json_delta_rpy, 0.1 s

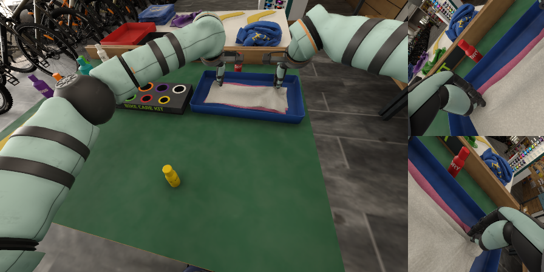R 747 -91 31, -9 0 -100, 100 -1 -9, 0, tips 10 44 101, 19 45 105, 3 52 104. L 747 98 29, -9 0 -100, -100 0 9, 0, tips 11 -46 99, 17 -35 101, 3 -52 106. Base. Camera 273 21 359, 58 20 -79, 21 -97 -9

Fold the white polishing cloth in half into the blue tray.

{"right": {"position": {"x": 0.9, "y": -0.5, "z": -0.5}}, "left": {"position": {"x": 1.3, "y": 0.4, "z": -0.5}}}
